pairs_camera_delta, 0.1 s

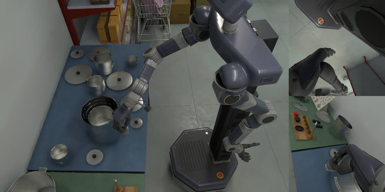R -108 160 1238, -2 69 72, -79 44 -44, 9, tips 15 34 124, 24 55 125, 6 61 125, -10 43 56, -22 42 51. L 668 330 1497, 99 -1 17, 12 -65 -75, 96, tips 15 21 118, 21 -115 119, 4 -115 120, -13 -116 117, -28 -113 96. Base. Camera 2051, -7 -64 -77

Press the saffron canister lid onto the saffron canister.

R: position x=-3 y=-50 z=-16 rotation rx=+0.1 ry=+0.4 rz=+0.4 grip=-9 thumb thumb_x=+1 thumb_y=+10 thumb_z=-3 index index_x=-1 index_y=-6 index_z=-2 middle middle_x=+0 middle_y=-5 middle_z=-2 ring ring_x=+0 ring_y=-1 ring_z=+0 little little_x=+0 little_y=+0 little_z=+0 | L: position x=+0 y=+0 z=+0 rotation rx=+0.0 ry=+0.0 rz=+0.1 thumb thumb_x=+0 thumb_y=+0 thumb_z=+0 middle middle_x=+0 middle_y=-1 middle_z=+1 ring ring_x=+0 ring_y=+0 ring_z=+0 | base forward=+0 left=+0 turn_left=+0.0
